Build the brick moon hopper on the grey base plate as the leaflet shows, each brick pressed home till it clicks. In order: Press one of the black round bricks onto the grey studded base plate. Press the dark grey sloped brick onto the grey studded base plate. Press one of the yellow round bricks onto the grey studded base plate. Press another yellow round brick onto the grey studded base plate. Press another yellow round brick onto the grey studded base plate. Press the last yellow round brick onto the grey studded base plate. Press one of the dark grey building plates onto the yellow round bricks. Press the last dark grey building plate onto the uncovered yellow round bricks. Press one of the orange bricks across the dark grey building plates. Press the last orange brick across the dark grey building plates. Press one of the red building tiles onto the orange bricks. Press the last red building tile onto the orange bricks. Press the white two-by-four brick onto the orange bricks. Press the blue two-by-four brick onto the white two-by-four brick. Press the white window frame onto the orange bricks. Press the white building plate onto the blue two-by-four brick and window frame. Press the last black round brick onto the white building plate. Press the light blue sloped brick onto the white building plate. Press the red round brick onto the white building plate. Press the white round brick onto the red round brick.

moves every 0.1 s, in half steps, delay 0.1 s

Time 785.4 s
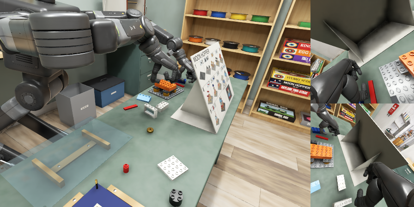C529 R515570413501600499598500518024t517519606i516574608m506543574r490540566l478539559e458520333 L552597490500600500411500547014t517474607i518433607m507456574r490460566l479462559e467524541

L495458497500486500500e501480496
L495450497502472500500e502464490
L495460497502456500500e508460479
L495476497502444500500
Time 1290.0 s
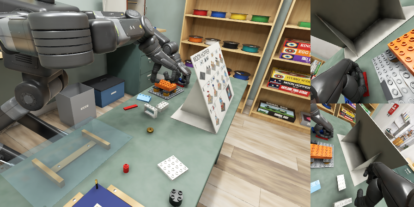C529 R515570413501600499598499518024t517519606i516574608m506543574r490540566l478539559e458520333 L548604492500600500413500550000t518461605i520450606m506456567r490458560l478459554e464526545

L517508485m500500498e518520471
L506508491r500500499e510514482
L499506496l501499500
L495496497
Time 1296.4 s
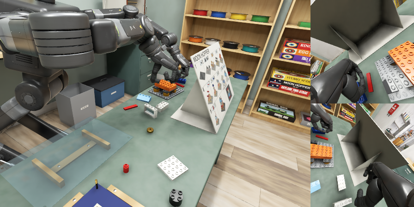C529 R515570413501600499598499518024t517519606i516574608m506543574r490540566l478539559e458520333 L544593494500600500413500550000t517461606i519449608m507456569r490459561l479460555e461520549

hold
Li500502498
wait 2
L496516497i500501499
L498530498
L496540497t500498499
L495542495
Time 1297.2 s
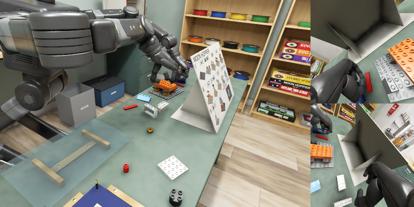C529 R515570413501600499598499518024t517519606i516574608m506543574r490540566l478539559e458520333 L544597494500600500413500550000t517460606i519449608m507456569r490459561l479460555e461521548

L495536497
L495530497e511518488
L495522497e508514489
L497516495
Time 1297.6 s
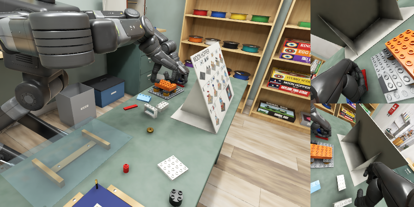C529 R515570413501600499598499518024t517519606i516574608m506543574r490540566l478539559e457520333 L544604494500600500413500550000t517460606i519449608m507456569r490459561l479460555e462524547

L501512494
L508512489t501497499i501502500
L523510484i501502499m500500498r500500499l500500499
L533510480t501496499m500500497r500499498l500499498
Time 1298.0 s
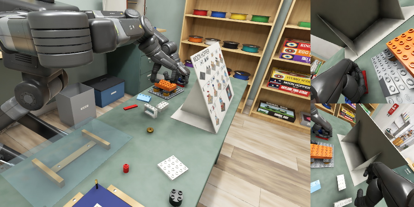C529 R515570413501600499598499518024t517519606i516574608m506543574r490540566l478539559e457520333 L546604493501600499413501550000t517461606i520450606m506456569r490459561l479460555e463525546

L528510481i500503500
L517510485m500499498r499499498l500499498
hold
L497508495
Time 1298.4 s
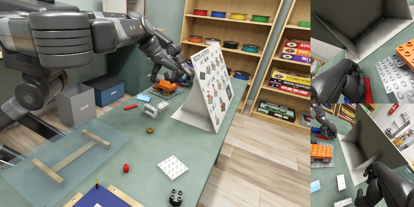C529 R515570413501600499598500518024t517519606i516574608m506543574r490540566l478539559e458520333 L552604490500600499413501550000t517461605i520450607m507456565r490458558l478459553e467528540

L495498497i500503499r500500499
L494486499
L495468497t500500499i499498499m500501502r500501501l501501501
L495458497t500507501i499489500m500501505r500502504l500501502
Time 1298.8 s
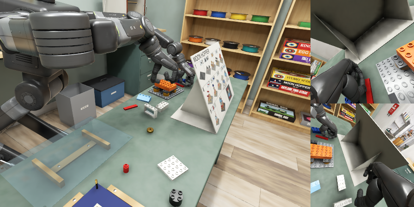C529 R515570413500600499598500518024t517519606i516574608m506543574r490540566l478539559e458520333 L552603490500600500413500550000t518461606i519450608m507455565r490458557l478459552e467527540

L495468497t500512501i498484500m500503506r500502507l500501504
Lt500511501i498486501m500500507r500500505l500501503
L496498497t500507500r500500504
Ll500500502
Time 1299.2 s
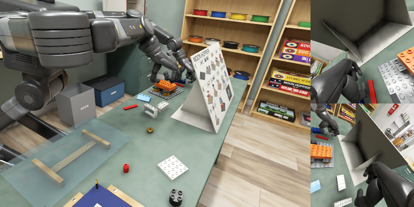C529 R515570413501600499598499518024t517519606i516574608m506543574r490540566l478539559e457520333 L552598490500600500413500550011t517472607i517434608m507457573r490459564l478460556e467525541

Lr500500502
L495496497
L495488497l501500501
L495474497500496500500l501500501e503490495
L495456497500486500500
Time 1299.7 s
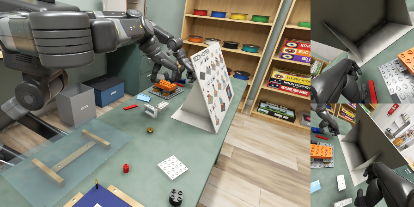C529 R515570413501600499598500518024t517519606i516574608m506543574r490540566l478539559e457520333 L552597490500600500413500550014t518473607i517433608m507456574r490459566l478460558e466524541

L495450497500472500500l500501501
L495460497502456500500
L495478497502444500500
L495492497500436500500
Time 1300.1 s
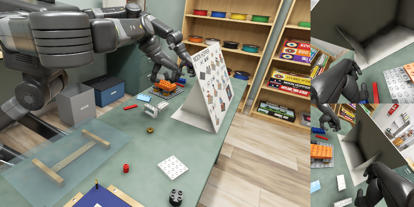C529 R515570413501600499598499518024t517519606i516574608m506543574r490540566l478539559e457520333 L552589491500600500406500533014t518474607i517433608m507456574r490459566l478461559e466516541

L495498497500432500500e518506473
L496500497500432500500
L495502497500432500500
L495500497500432500500e527502448
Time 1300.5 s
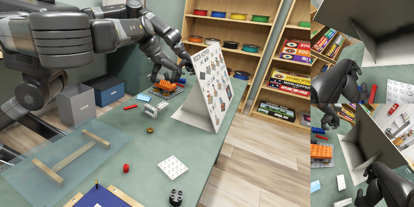C529 R515570413501600499598500517024t517519606i516574608m506543574r490540566l478539559e458520333 L552587490500600500401500489014t518474607i517433608m507456574r490459566l478461559e468513536

L495500497500432500500
L495500497500436500500
L495502497502444500500
L496504497502458500500
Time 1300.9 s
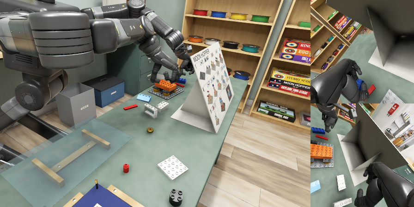C529 R515570413501600499598499518024t517519606i516574608m506543574r490540566l478539559e458520333 L551587490500600500416500446014t518474607i517433608m507456574r490459566l478461559e472512526

L496510497500476500500e512514472
L496516499500488500500
L496518499
L496518499
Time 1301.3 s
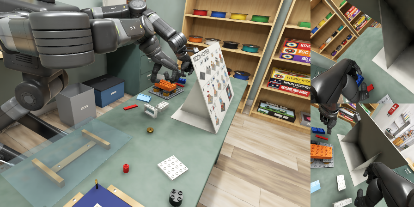C529 R515570413501600499598499518024t517519606i516574608m506543574r490540566l478539559e458520333 L551589490500600500429500429014t518474607i517433608m507456574r490459566l478461559e475513520

L498512500
hold
hold
hold
